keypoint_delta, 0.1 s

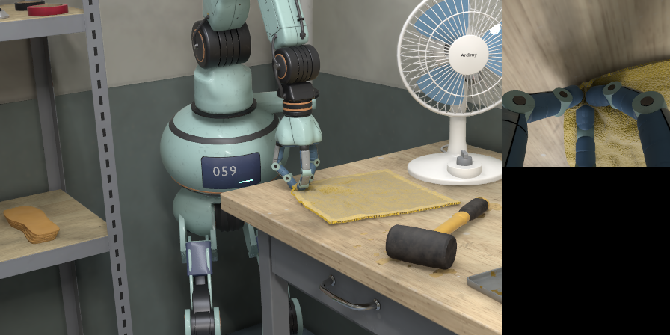R 74 524 1629, 0 100 -1, 96 0 -28, 4, tips 0 -12 143, 9 3 142, -9 4 142. Camera 1337, -1 28 96, 100 5 0

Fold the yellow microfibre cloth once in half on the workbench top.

R502504500483500505517500495t500523484i472485476m529485476
